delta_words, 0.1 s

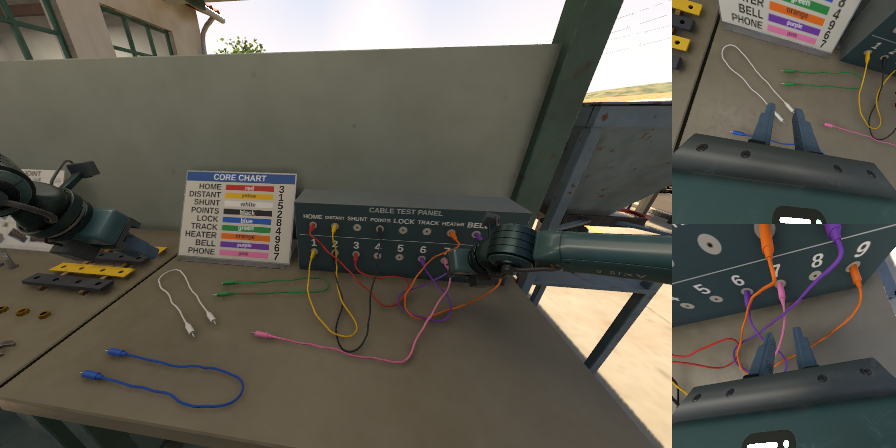R 295 350 457, 8 75 66, 99 -1 -11, 26. L -358 234 370, 9 79 60, 99 -2 -13, 26. Base. Camera 465, 0 43 90, 100 0 0

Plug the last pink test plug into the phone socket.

R left 31 up 9 near 49 ccw 5 L right 0 B500500500
